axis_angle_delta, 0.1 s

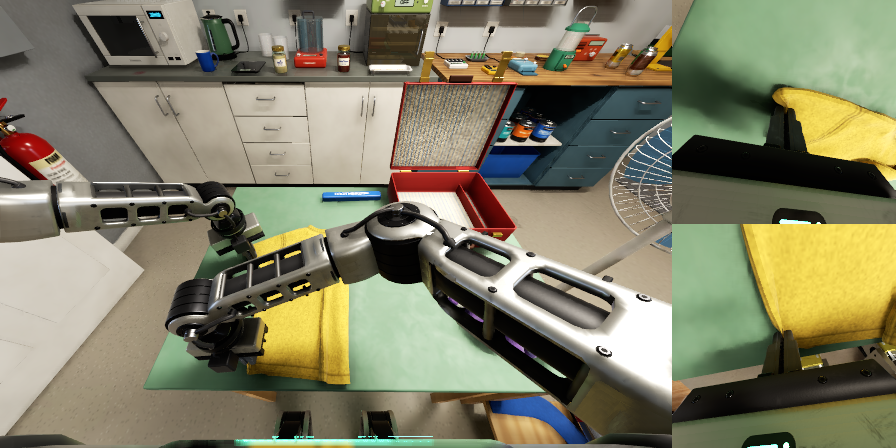R 214 173 15, -10 -7 -99, 5 -100 7, 2. L 458 230 16, 7 -4 -100, 49 -87 7, 3. Base. Head 0 49. Camera 118 0 525, 66 0 -75, 0 -100 0

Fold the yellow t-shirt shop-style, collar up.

right position: 0.0 -0.1 0.4; rotation: 1.00 -0.07 0.00 0.6; gripper: 0.0
left position: 0.0 -0.4 1.4; rotation: 0.20 0.10 -0.98 2.4; gripper: 0.2
base: 0.0 0.0 0.0
